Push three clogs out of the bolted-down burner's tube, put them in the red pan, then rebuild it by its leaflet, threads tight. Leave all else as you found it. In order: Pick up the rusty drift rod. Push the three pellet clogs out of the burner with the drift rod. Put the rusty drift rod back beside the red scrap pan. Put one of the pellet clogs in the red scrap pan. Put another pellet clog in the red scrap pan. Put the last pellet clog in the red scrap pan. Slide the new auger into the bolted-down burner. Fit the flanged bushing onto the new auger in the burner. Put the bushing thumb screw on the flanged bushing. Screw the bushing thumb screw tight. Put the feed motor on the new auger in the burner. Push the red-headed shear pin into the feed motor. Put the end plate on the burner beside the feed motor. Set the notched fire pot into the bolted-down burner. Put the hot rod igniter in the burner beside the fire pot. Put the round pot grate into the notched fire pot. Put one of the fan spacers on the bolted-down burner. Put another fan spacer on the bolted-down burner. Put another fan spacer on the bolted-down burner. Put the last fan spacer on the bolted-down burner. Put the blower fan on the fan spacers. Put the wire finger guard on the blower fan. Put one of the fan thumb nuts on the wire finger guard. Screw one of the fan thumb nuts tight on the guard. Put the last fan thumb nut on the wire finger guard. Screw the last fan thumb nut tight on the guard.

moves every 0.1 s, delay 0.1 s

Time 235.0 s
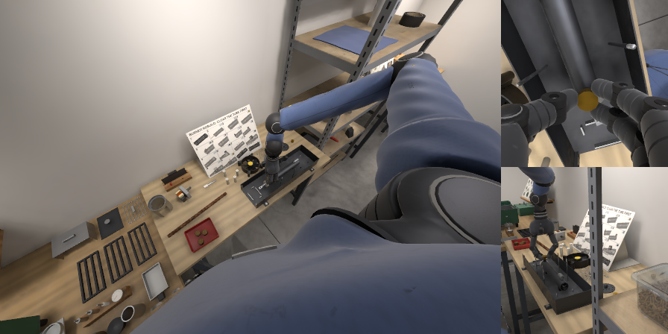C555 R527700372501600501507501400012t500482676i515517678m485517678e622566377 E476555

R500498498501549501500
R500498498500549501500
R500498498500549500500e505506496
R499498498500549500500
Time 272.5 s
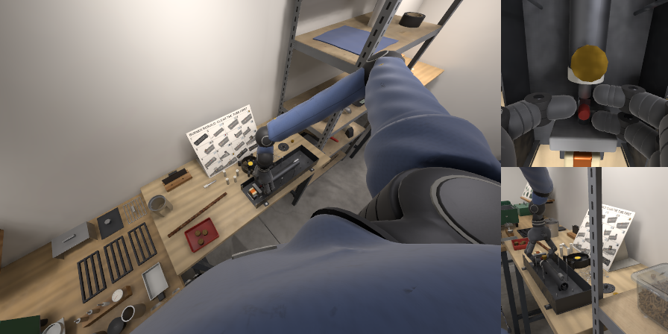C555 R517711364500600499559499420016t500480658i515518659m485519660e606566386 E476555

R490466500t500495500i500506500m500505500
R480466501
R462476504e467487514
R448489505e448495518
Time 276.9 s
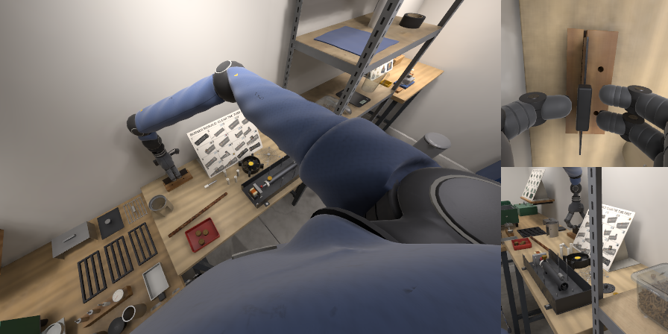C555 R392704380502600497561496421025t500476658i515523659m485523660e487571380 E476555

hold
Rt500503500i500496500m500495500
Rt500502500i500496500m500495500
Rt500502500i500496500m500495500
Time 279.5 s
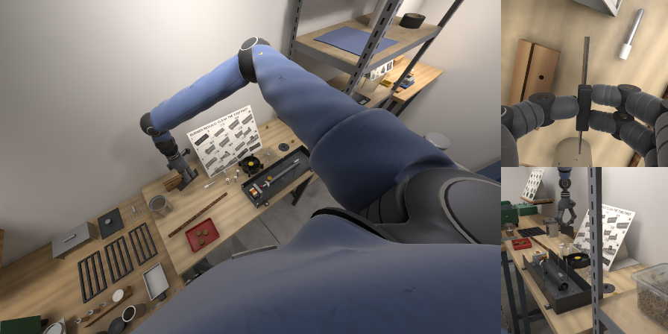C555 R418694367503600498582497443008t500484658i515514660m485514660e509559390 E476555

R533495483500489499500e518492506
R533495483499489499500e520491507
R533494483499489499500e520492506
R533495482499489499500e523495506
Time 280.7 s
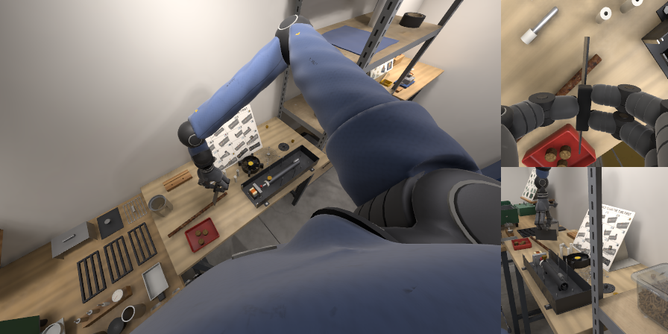C555 R460688349504600500600496491008t500484658i515514660m485514660e534549396 E476555

R553488501500472499500
R554487503500470499500
R554488503499470499500
R552492504499471499500e555489496
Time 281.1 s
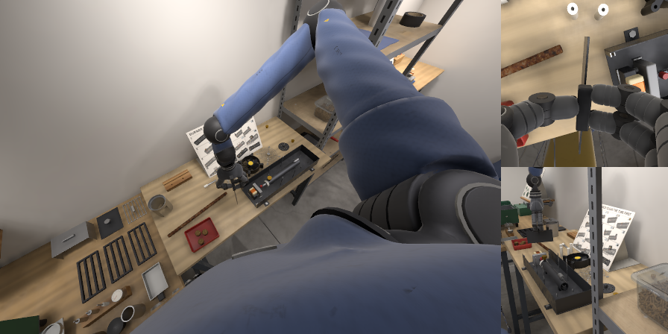C555 R486683350503600502592496538008t500484658i515514660m485514660e560540397 E476555

R546496503500474499500
R527506501500484499500e536513496
R510514499500494499500e523529499
R500511499
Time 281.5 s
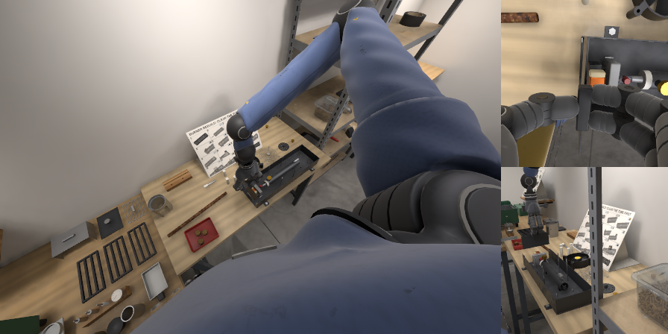C555 R499685351504600502580496560008t500484658i515514660m485514660e574544396 E476555

R498503499
R499501498
hold
hold
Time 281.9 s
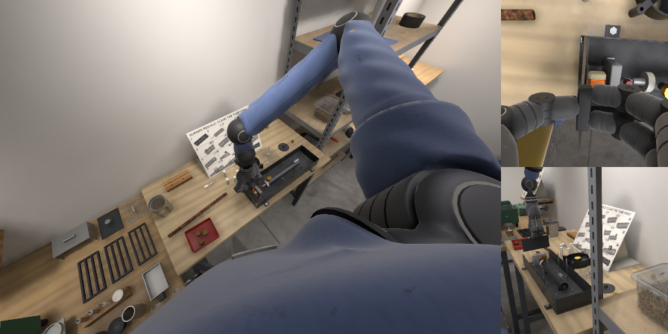C555 R499688351504600502580495560008t500484658i515514660m485514660e575547396 E476555

hold
R499501500496500498500
R498503500492499495500t500511495i500490494m500488494
R497504500494499496500
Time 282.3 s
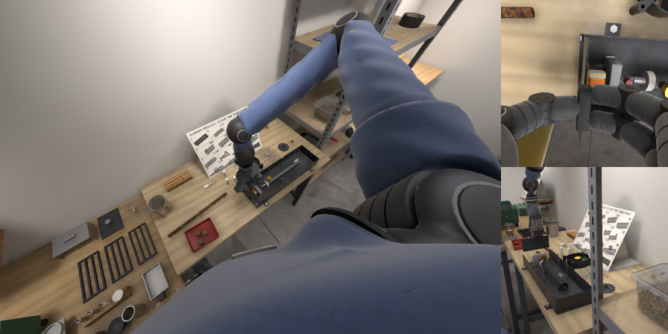C555 R498689351507600497579496561008t500484658i515514660m485514660e573547396 E476555

R497503501
R500502498502500501500
R502501496504500503500
R502500496
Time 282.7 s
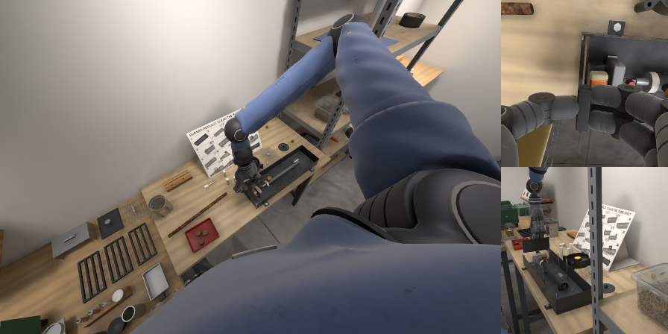C555 R499691351507600498579496561008t500483658i515514659m485514660e574549396 E476555

R501499497502500501500
R499499499
hold
hold
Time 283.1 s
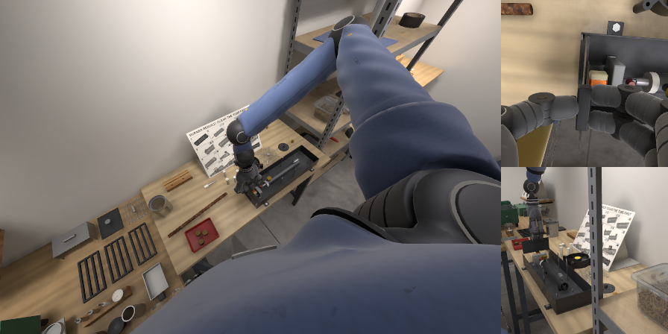C555 R499691351506600499579496561008t500483658i515514659m485514660e574549396 E476555

hold
R500499498500501500500
R499500497
hold
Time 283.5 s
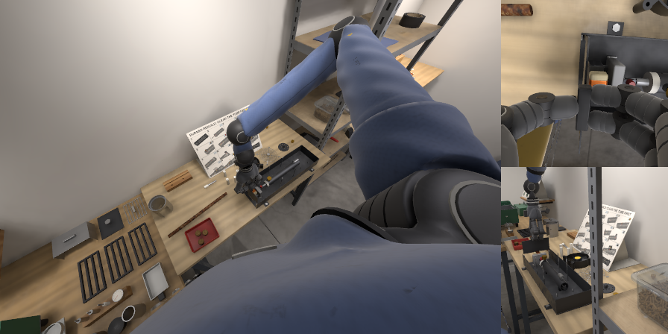C555 R499691351506600499580496560008t500483658i515514659m485514660e574549396 E476555

hold
hold
R500499499
R500502499
R500504499
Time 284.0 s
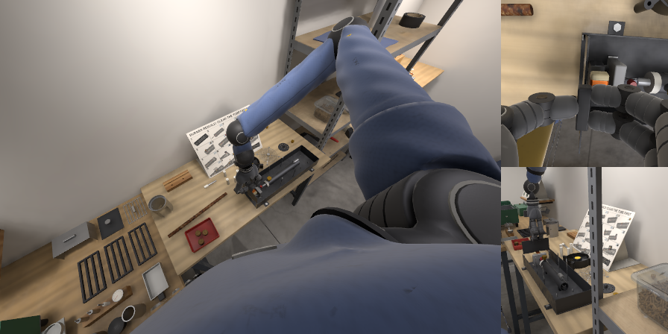C555 R499691351506600499580496560008t500483658i515514659m485514660e574550396 E476555

R500504498
R499503498
R499498499
hold
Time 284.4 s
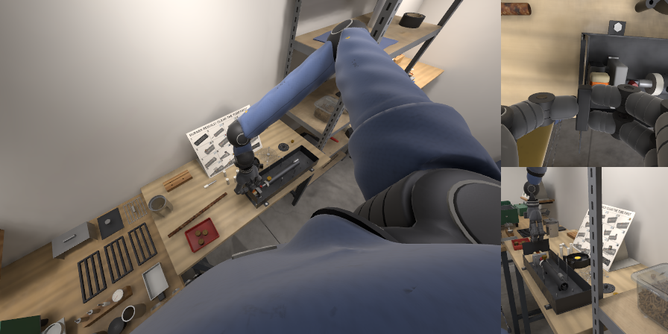C555 R499693351506600499580496560008t500483658i515514659m485513660e574551396 E476555

R500499498
hold
hold
hold
R499493498
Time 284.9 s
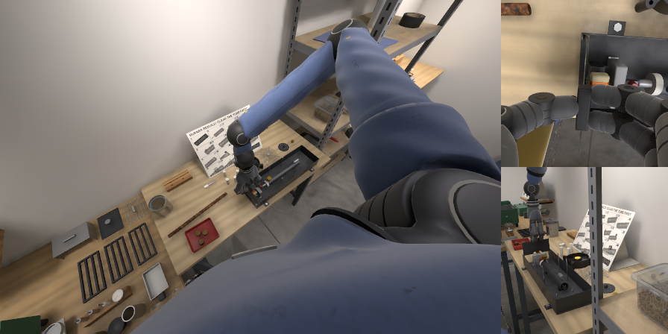C555 R499693351506600499580496560008t500483659i515514659m485513660e574551396 E476555

R499488498
R499485499
R500487499
R500491499
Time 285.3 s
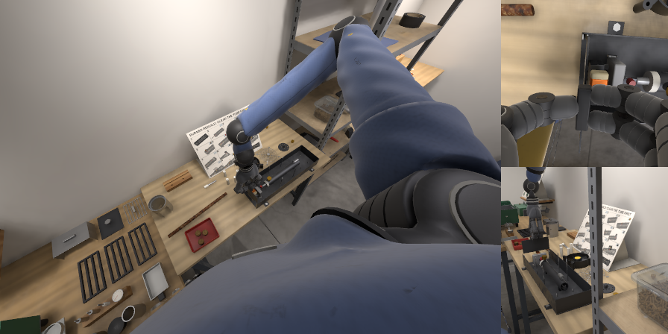C555 R499689351505600499580496560008t500483659i515514659m485514660e575548396 E476555

hold
hold
hold
R499502499495500500500
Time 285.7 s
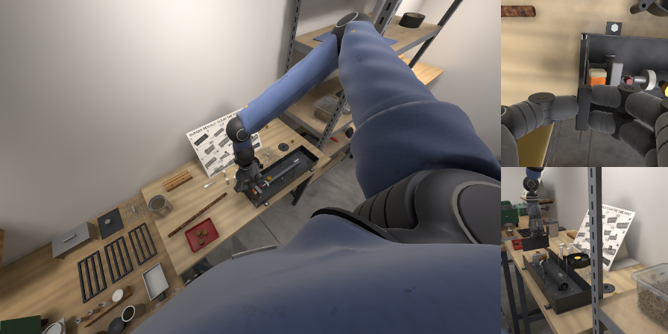C555 R499688351506600499580496560008t500483659i515514659m485514660e575547396 E476555

R499505500491499500500
R499505501493499500500
R498503501t500512494i500491496m500489493
R498502499502500502500
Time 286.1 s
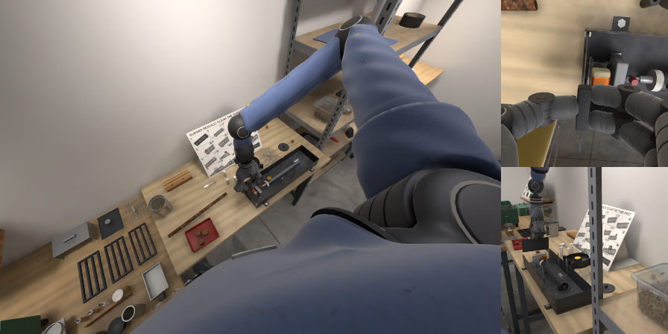C555 R498690351506599490579502561008t500483659i515514659m485514660e578549395 E476555

R500501496504500503500
hold
hold
hold
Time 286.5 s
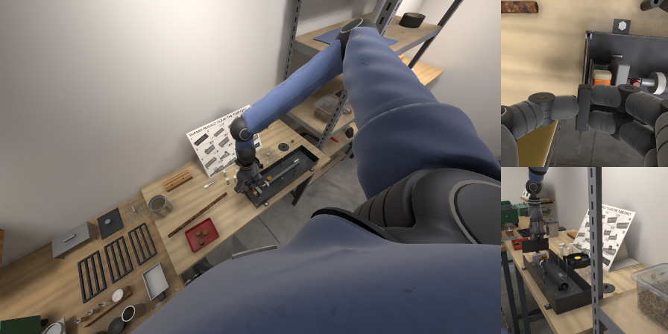C555 R498691351503600494579502561008t500483659i515514660m485513659e579550395 E476555

hold
R499499499501500500500
hold
hold
R500498499
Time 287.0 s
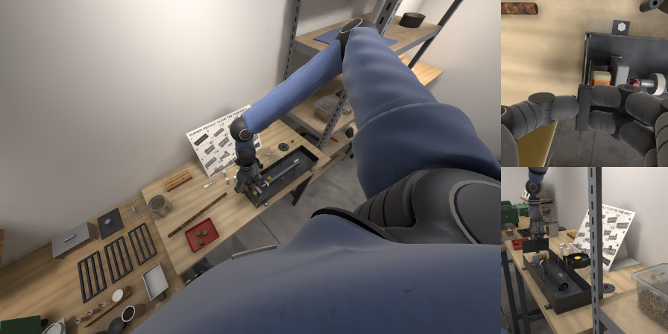C555 R498691351503600494579501561008t500483659i515514660m485513659e579550395 E476555

hold
hold
R499499498500501500500
R499500498
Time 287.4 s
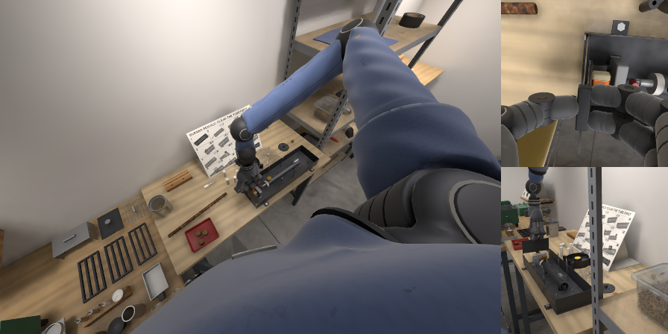C555 R498691351503600494579501561008t500483659i515514660m485513659e579550395 E476555

hold
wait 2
R500499498
R500502498
R500504498
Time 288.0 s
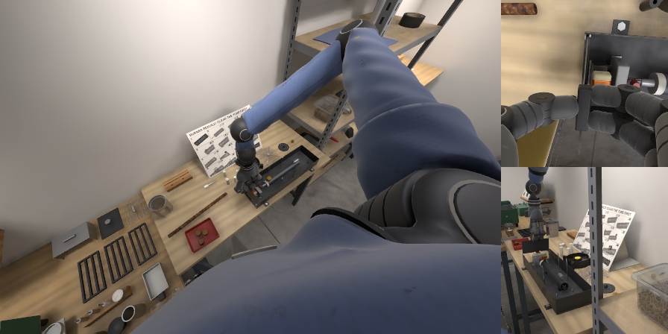C555 R499692351503600494579501561008t500483659i515514660m485513659e580551395 E476555

R500504498
R500504498
R499504499501500501500e504503499
R499497499500500500500e505499500
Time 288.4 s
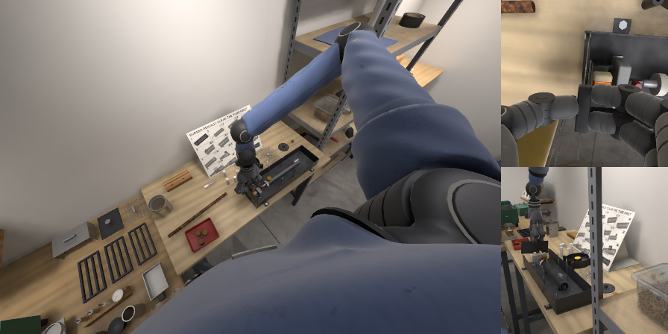C555 R499694350503600494579501561008t500483659i515515660m485513658e579553395 E476555

R500495498500500500500i500490494m500490496
hold
hold
R499499499
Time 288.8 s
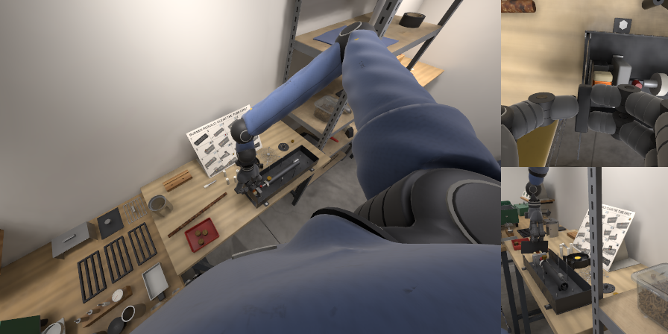C555 R499693350503600494579502561008t500483659i515514660m485513659e580552395 E476555

hold
R499498499
R499493499
R500488499
R500486498
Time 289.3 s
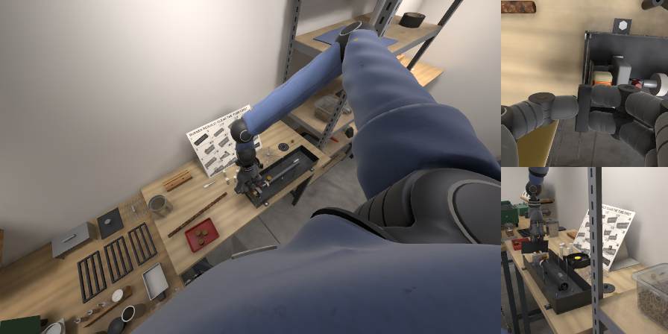C555 R499692351503600494579502561008t500483659i515514660m485514659e580551395 E476555

R500487498501500500500
R499491499
hold
hold
